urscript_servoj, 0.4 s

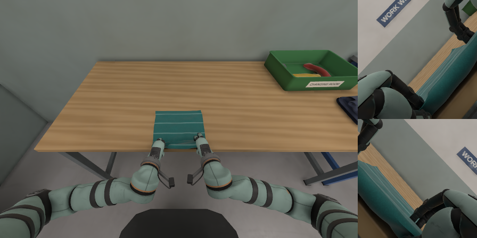R joints 27 37 -62 128 -7 -89 100, 424 -77 28, 54 8 -84, 83 12 55, 22, tips 13 21 105, 18 55 105, 3 55 105. L joints 30 36 -67 127 -6 -95 105, 414 67 23, 54 -7 -84, -83 11 -54, 1, tips 12 -30 105, 17 -43 106, 3 -43 106. Torso joints 224. Base. Head 0 43. Camera 151 0 541, 62 0 -78, 0 -100 0
servoj([0.4711, 0.6529, -1.0795, 2.2343, -0.1239, -1.5507, 1.7379]) # right
rq_move(186) # right
set_thumb([0.013, 0.021, 0.105]) # right
set_index([0.018, 0.055, 0.105]) # right
set_middle([0.003, 0.055, 0.105]) # right
servoj([0.5196, 0.6331, -1.1660, 2.2228, -0.1066, -1.6575, 1.8406]) # left
rq_move(253) # left
set_thumb([0.012, -0.030, 0.105]) # left
set_index([0.017, -0.043, 0.106]) # left
set_middle([0.003, -0.043, 0.106]) # left
set_torso([0.224])
set_base([0.000, 0.000, 0.0000])
set_head([-0.0006, 0.7516])

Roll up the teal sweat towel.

servoj([0.4602, 0.6530, -1.0866, 2.2366, -0.1383, -1.5501, 1.7418]) # right
rq_move(235) # right
set_thumb([0.013, 0.029, 0.105]) # right
set_index([0.018, 0.045, 0.106]) # right
set_middle([0.003, 0.047, 0.105]) # right
rq_move(255) # left
set_thumb([0.015, -0.049, 0.098]) # left
set_index([0.016, -0.031, 0.101]) # left
set_middle([0.004, -0.037, 0.103]) # left
